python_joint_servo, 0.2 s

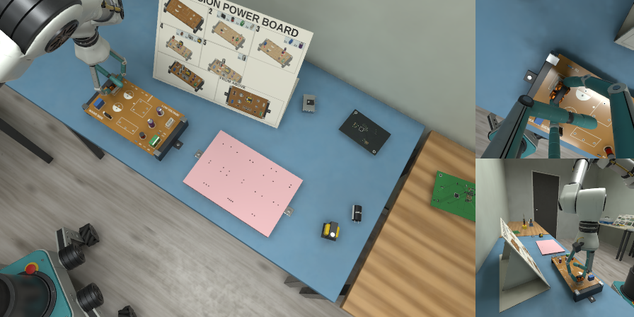R joints -9 116 -43 95 -51 38 -49, 332 -602 67, 3 3 -100, -90 -43 -3, 51, tips 0 54 154, 18 11 200, -19 10 200. Torso joints 351. Base. Camera -329 -603 983, 28 -20 -94, -52 -85 3
arm.servo_j([-0.156, 2.033, -0.751, 1.659, -0.894, 0.666, -0.847])
arm.gripper.move(0.051)
arm.move_thumb(0.000, 0.054, 0.154)
arm.move_index(0.018, 0.011, 0.200)
arm.move_middle(-0.019, 0.010, 0.200)
torso.move(0.351)
base.move(0.000, 0.000, 0.000)

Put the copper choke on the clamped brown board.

arm.servo_j([-0.144, 2.041, -0.758, 1.664, -0.890, 0.671, -0.849])
arm.gripper.move(0.037)
arm.move_index(0.013, 0.011, 0.199)
arm.move_middle(-0.013, 0.009, 0.198)
